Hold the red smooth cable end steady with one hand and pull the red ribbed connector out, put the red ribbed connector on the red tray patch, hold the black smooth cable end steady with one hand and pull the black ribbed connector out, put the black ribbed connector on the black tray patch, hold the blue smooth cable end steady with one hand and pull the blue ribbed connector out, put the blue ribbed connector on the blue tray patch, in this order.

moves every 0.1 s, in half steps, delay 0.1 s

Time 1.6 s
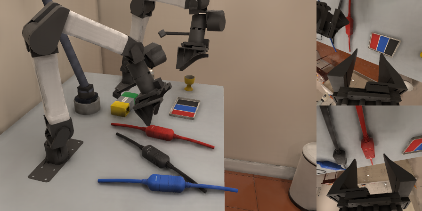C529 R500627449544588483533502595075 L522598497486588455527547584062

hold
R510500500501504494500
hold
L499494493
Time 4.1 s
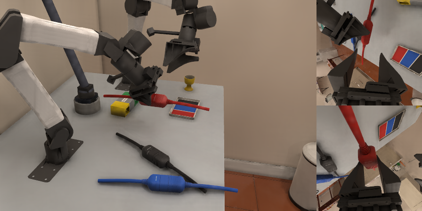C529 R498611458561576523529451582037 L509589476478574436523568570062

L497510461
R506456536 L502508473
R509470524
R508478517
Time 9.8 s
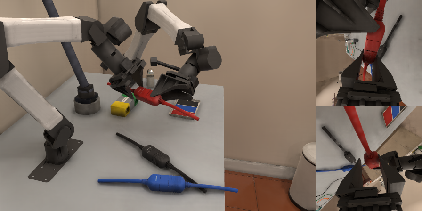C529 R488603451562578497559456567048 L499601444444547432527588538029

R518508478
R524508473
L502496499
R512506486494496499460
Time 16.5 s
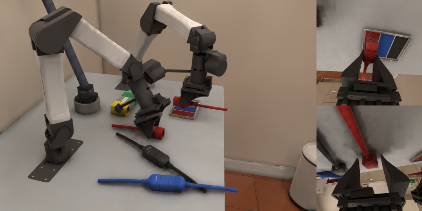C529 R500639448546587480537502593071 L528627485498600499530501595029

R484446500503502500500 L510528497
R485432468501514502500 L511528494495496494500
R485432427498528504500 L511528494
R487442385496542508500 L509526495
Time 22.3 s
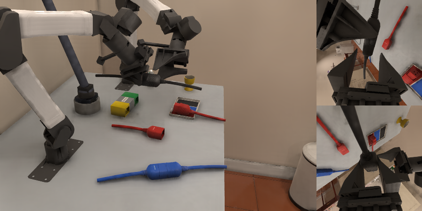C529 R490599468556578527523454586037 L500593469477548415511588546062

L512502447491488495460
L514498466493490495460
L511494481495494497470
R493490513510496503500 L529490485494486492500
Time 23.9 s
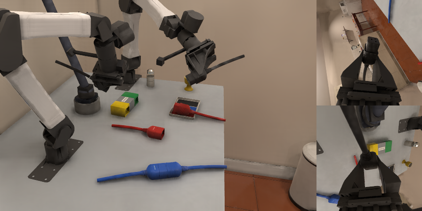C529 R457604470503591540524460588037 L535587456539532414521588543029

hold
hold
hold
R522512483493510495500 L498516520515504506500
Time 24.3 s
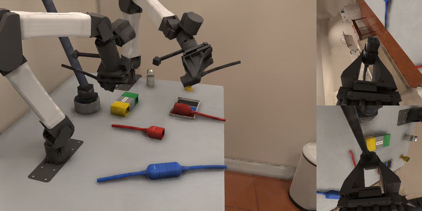C529 R461605470510591540523459588037 L532588455534535413521588543029

R540524458484520490500 L501532543532506508500
R565540428473530486500 L502550573552508510500
R581552402462536482500 L500570600570510511500
R596564380453540479500 L493592626588514517500
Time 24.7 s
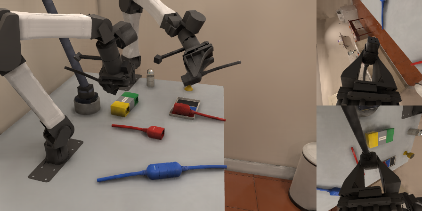C529 R466608465516593533531464588037 L535589460534544417520583552029

R605572365448542477500 L489606647600518523500
R613578356444544475500 L489618665608522526500
R614580355443544474500 L485622681612524531500
R613580359443542474500 L478620684611528534500
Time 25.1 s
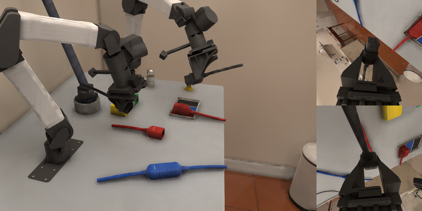C529 R477617449525596509547479586037 L538598473528570434518563575029

R609576367446540474500 L474610679609530534500
R600570382450536476500 L472598663597530532500
R588564399458530477500 L476584640585528529500
R568558431469522481500 L480574603562522523500
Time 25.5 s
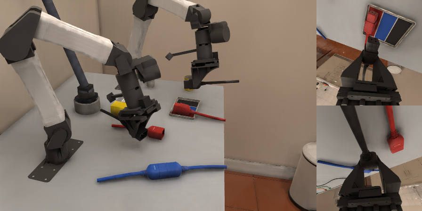C529 R490630430530593479564498577037 L539615494512595472521525595029

R549552459 L487562567
R535542480 L493546539
R527530492496502488500 L498530520
hold
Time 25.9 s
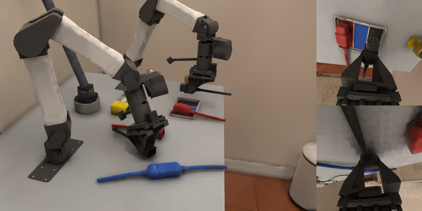C529 R496639422531588465570504571037 L536625506500600497527503596029

R519508498 L507510502502504496500
hold
hold
R518506501499500493515 L505512503
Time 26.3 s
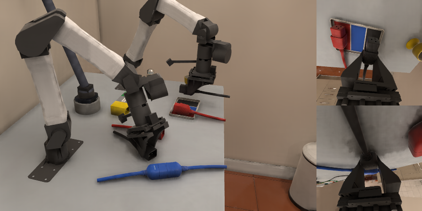C529 R496641421532588464570504571037 L536627507500600498528502596029

R518506501499500493522 L505520506
R525500508 L506528508
R531492516508502484516 L509534508500500497500
R527470522 L509538505
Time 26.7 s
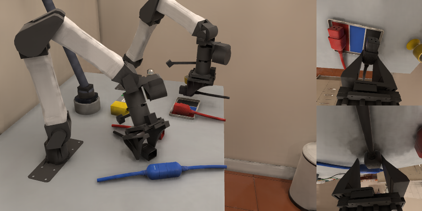C529 R493640419528587460569511572069 L536629508500600499528501596029

R537448530513500482500 L510540503
R539428517516484488500 L508542501499500496500
R527420489514460499500 L510540500
R513430456509430511500 L510536500
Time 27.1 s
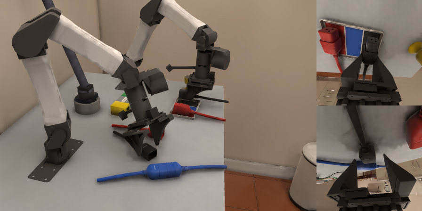C529 R498634421536586463569502572075 L536634508500600499528501596029

R509442431505402516500 L510528497
R513460420503380513500 L510520497498500497500
R519474418501368507500
R525490429502368499500
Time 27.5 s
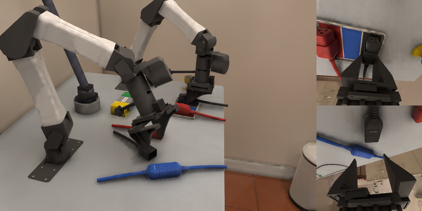C529 R501624411541588477549500587075 L536638508501600499527501596029

R532502441501376492500
R529520466501402489500
R524532488
R518530503
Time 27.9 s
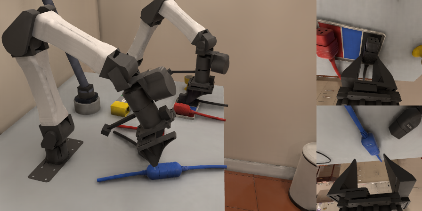C529 R503625399545589500501500600075 L536638508500600498527501596029

R512522506
R512510503
hold
hold
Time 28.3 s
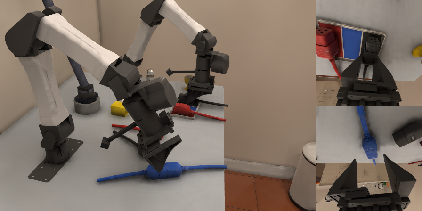C529 R504629399546588508484499599075 L536638508500600498527501596029

R507502499499496496500
hold
hold
R506500501
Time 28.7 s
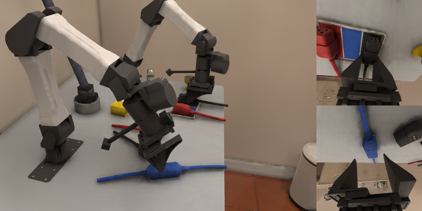C529 R505629399547588508483500599075 L536638508500600498527501596029

R506500501499498498487 L509510498500500497510
R504510505 L509510498499500496507
R503522508500498500500
R502536509501500502500
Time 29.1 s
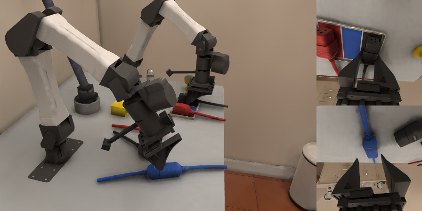C529 R505629400548588508483500599062 L536638508501600498527502596036

R503546508501502502500 L506500501
R507548505500504500500 L506486501
R510548503 L506468501
R512542498 L505444503
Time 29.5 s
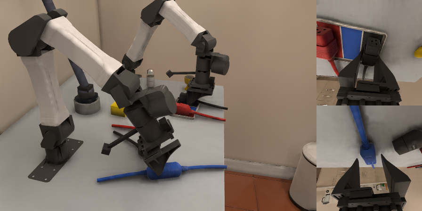C529 R504636402544589510482498598062 L537639508501600498527502596036

R515532496499504496460 L502430506
R513520494499504496460 L496440511
R513508494499504496460
R510506497499502496490
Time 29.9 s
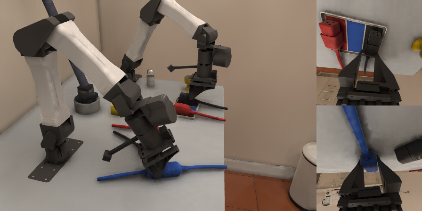C529 R504641402544589509483498599038 L538630507504600496527503596036

R512502498499502496490 L489488509504500505500
R512482498499502496490 L482472494491500505500
R510456503 L468450477477498506526
R504426525506508495500 L449424456456498509500
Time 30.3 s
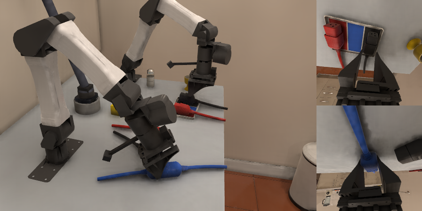C529 R504640402545589509483499599038 L537628508502600496527503596040

R494404556513516497500 L430406438442496513500
R476400598523524500500 L415392422429496521500
R461402631531532503500 L406384408421496522500
R452408651539540504500 L405376400416498526500
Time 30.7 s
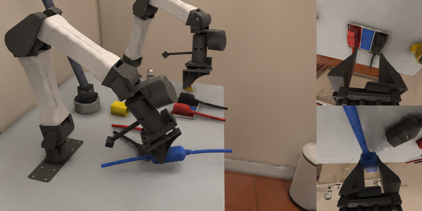C529 R506628407550586510484497599038 L530617503500597476526523594062

R449414664543548506500 L404372395413500529500
R450420668546552507500 L410372393414502530500
R451424670548554505500 L416376395418506529500
R454424667549554504500 L423390397427508527500
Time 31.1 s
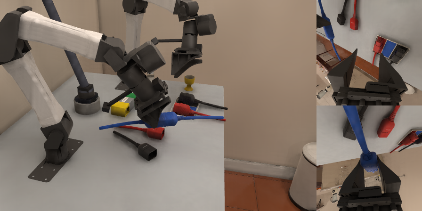C529 R499613435553582521496478597038 L515599489489579440521561576062

R458424659551552503500 L431408404438510524500
R467432644548548503500 L450440415454508519500
R476440621545544502500 L467472427
R489456586534536501500 L484488444
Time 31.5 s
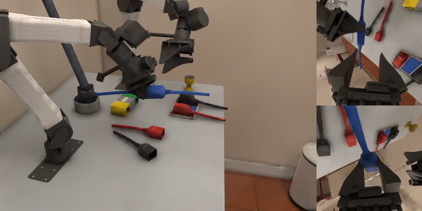C529 R491603459555577530511457590038 L504588477478559422517581557062

R502468550 L494496461
R512476524
hold
hold
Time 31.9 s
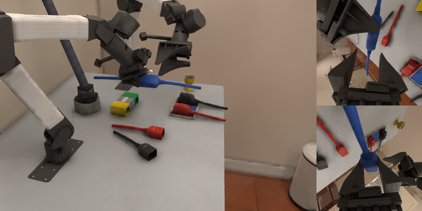C529 R489600467557576532521449583038 L503588472477555419516584552062

hold
hold
L493510485497494500500
L488520472496488498500
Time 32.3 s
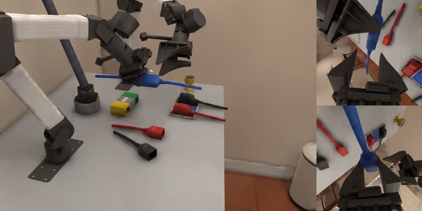C529 R489599467558576531523449583038 L503588471477554419516584552062

L483530457493480495500
L492530445493474491500
L502526442
L512516444493480491460
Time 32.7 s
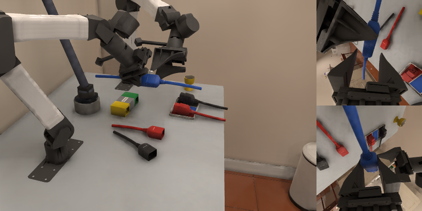C529 R489599467558575531523449583038 L498594468481555418513584553062

L516506456491486492460
L516502472493490495460
L513500484495492497461
hold
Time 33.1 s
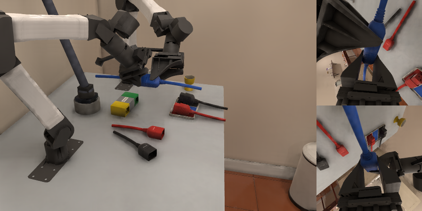C529 R489599467558576531523449583038 L498595463486553416513585551030

hold
R494490512507498502500 L528494490497488492500
R416512523512478537500 L612474480489458468500
R318532532515458580500 L710444471479422435500
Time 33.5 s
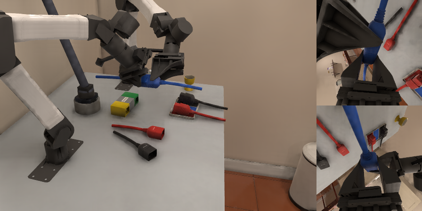C529 R489600467558576530523450583038 L499595462487552416513585551029

R223526532525442624500 L802396481468384408500
R143516527531430664500 L872356492459352384500
R139514522534432667500 L871354488459352382500
R247496497520460622500 L750370490463402415500
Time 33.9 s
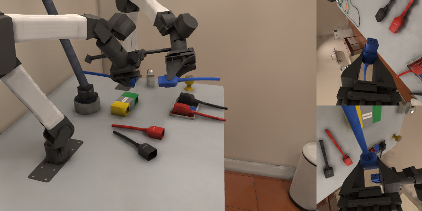C529 R468604471525587542520453586038 L525591461527546416517584552029

R439486497509498534500 L557454485486478476500
R562502504500516474500 L439524475505528516500
R595510506495518455500 L406546472511540527500
R585508507 L417542479510536525500
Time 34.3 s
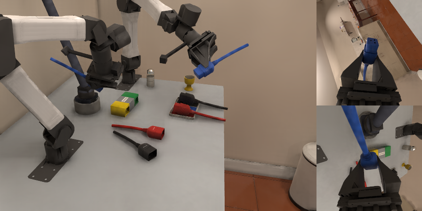C529 R453604470500589546528455585037 L538583458549532419524584548029

hold
hold
hold
R512498503
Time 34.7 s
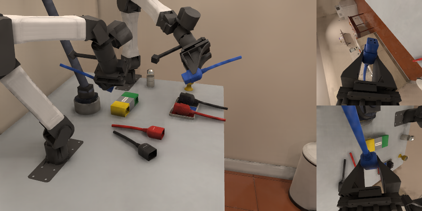C529 R459604470511589545525454585038 L532586457539538416523584549029

hold
R510498500 L496502501501502502500
R522504483497500492500 L496510511509504505500
R540512460492498486500 L497518522519504505500
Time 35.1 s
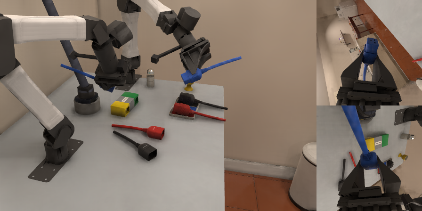C529 R460605470512589544526454585038 L532587458539538416522584549029

R558520431482496481500 L497530535532508508500
R571530403477492477500 L496546547544508511500
R578540376470488475500 L495564561558512515500
R582548355464486475500 L491576576566514519500
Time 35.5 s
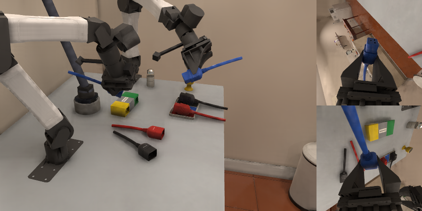C529 R469607461520590538526457587037 L534588461537548420522579557029

R583552341462480474500 L490586590573514521500
R585552335460476473500 L487592602579516522500
R590556334462474472500 L484596608581518525500
R595558337462472469500 L482596612584520525500
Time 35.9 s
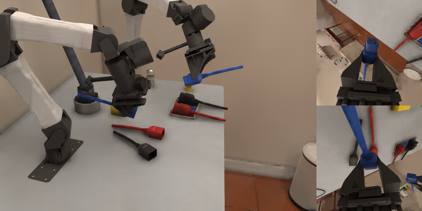C529 R481614438528593523523470593037 L535597470529571436520561577029

R599560342462470469500 L481594615582520526500
R603558344464470467500 L480588613580520526500
R604558348465472469500 L481582610577520526500
R600560353465474469500 L481576602573520524500
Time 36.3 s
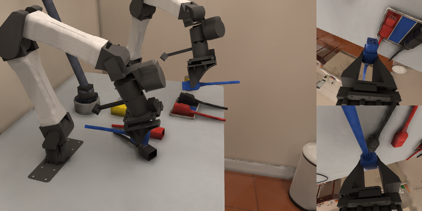C529 R492624416535593512514483597037 L535609482517591463521533592029

R591562374468474472500 L484572592565520520500
R579562396471476477500 L487566580555518518500
R561560429477482480500 L490562562540514512500
R545554457 L494556541
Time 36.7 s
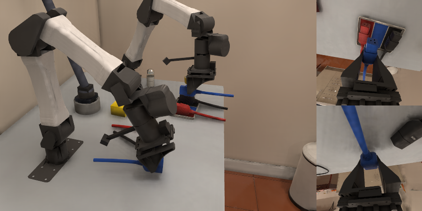C529 R503635397541591503504495600037 L534621493504600492527506596029

R531544475 L496542524
R525530483 L500530513
R522516485 L507516502
hold
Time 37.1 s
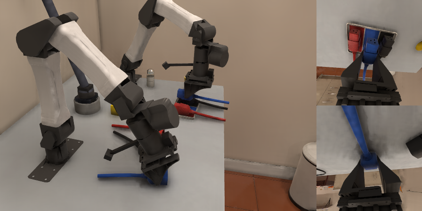C529 R505641395544590501501498600038 L532626497502600498529501596029

R514508492
hold
R508506494498498497514 L503506500
L503512500
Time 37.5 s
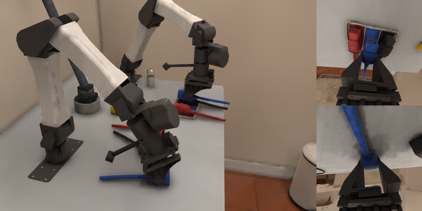C529 R506641394546589500501499600046 L533627496503600498529502596029

R506504498499498498514 L500522500500500497500
R504500499 L501532502
R502492506502498499515 L503540500499498496500
R495470507 L508544497
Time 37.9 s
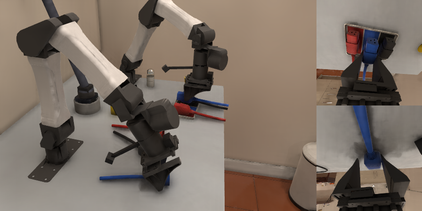C529 R506641392546589497501503600070 L532630497502600499529501596029

R489448522 L511546494498496494500
R482426517507498499500 L512542493
R476420514 L511536491
R455424518 L509524493
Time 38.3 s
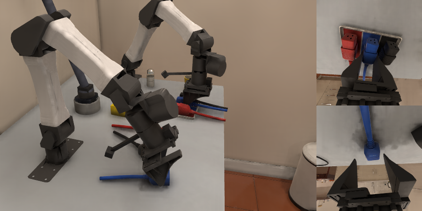C529 R507633393549587498500502600074 L532636497502600498528501596029

R436428523
R429440526
R430456525
R443476522
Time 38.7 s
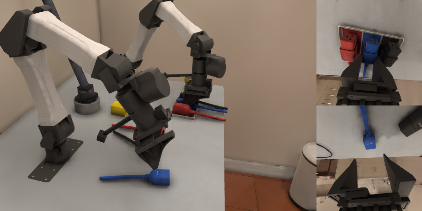C529 R501621394550586498501502600074 L532637497503600498528501596029

hold
hold
hold
hold
